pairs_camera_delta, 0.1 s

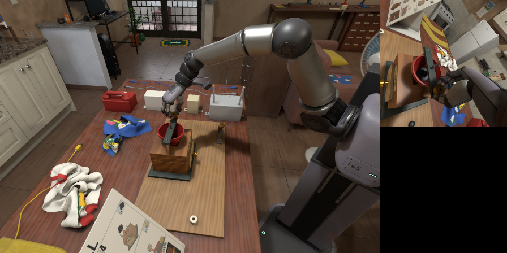R -59 -45 734, 1 76 65, -85 35 -40, 16, tips 11 25 104, 21 52 105, 3 54 104, -8 34 50. Base. Camera 1501, -1 -76 -65

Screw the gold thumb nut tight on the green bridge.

position x=-1 y=+1 z=-1 rotation rx=+0.4 ry=+25.2 rz=+21.3 grip=-15 thumb thumb_x=+5 thumb_y=+22 thumb_z=-9 index index_x=-3 index_y=-11 index_z=-4 middle middle_x=+1 middle_y=-9 middle_z=-4 ring ring_x=+0 ring_y=+1 ring_z=-2 | base forward=+0 left=+0 turn_left=+0.0
